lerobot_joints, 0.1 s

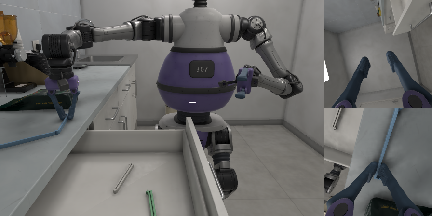R joints 80 57 -83 66 -95 87 1, 564 -492 180, 0 0 -100, 14 -99 0, 4. L joints 24 30 -51 120 -27 -39 -29, 534 60 261, 91 -42 0, 0 0 -100, 40. Torso joints 236. Camera 1266 -204 431, -95 1 -31, 2 100 0
{"right_j1.pos": 80.2, "right_j2.pos": 56.6, "right_j3.pos": -82.6, "right_j4.pos": 66.4, "right_j5.pos": -94.8, "right_j6.pos": 87.2, "right_j7.pos": 1.5, "right_grip.pos": 4, "left_j1.pos": 24.5, "left_j2.pos": 30.2, "left_j3.pos": -50.7, "left_j4.pos": 119.6, "left_j5.pos": -26.9, "left_j6.pos": -39.4, "left_j7.pos": -29.0, "left_grip.pos": 40, "t1.pos": 235.6}

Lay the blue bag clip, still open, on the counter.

{"right_j1.pos": 80.0, "right_j2.pos": 56.8, "right_j3.pos": -82.5, "right_j4.pos": 66.5, "right_j5.pos": -94.5, "right_j6.pos": 86.9, "right_j7.pos": 1.3, "right_grip.pos": 18, "left_j1.pos": 24.5, "left_j2.pos": 30.1, "left_j3.pos": -50.7, "left_j4.pos": 119.6, "left_j5.pos": -26.8, "left_j6.pos": -39.4, "left_j7.pos": -29.0, "left_grip.pos": 40, "t1.pos": 235.4}
